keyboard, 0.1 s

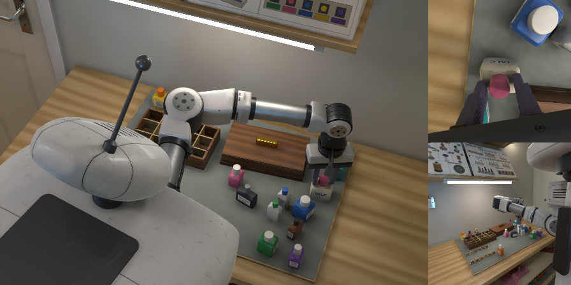R 301 1229 966, 0 100 0, -100 0 -7, 36. Base. Camera 1303, 1 75 66, 100 -1 0

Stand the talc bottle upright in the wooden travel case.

> x36
